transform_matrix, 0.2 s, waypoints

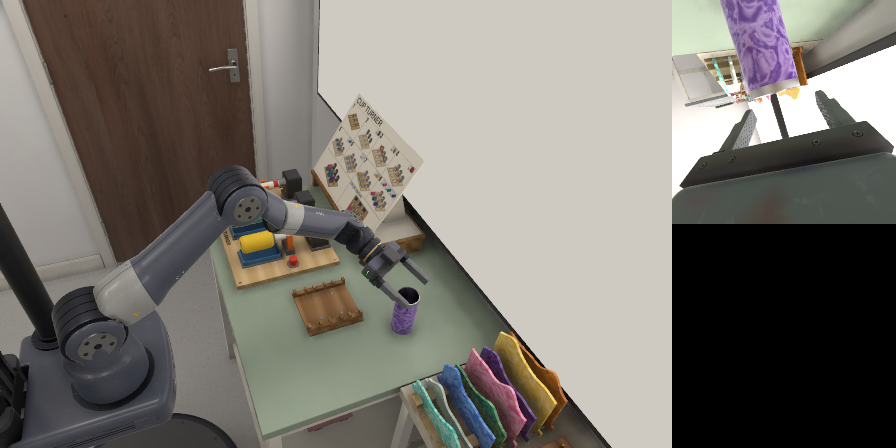R 741 -61 145, 46 -81 -36, 87 50 0, 86. Base. Camera 255 -669 977, 31 70 -65, 93 -37 5
matrix: -0.174 0.868 0.464 0.741 0.312 0.496 -0.810 -0.061 -0.934 0.004 -0.358 0.145; gripper: 0.086
base: 0.000 0.000 0.000

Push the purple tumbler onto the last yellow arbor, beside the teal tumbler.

matrix: -0.175 0.868 0.464 0.741 0.313 0.496 -0.810 -0.061 -0.934 0.004 -0.358 0.133
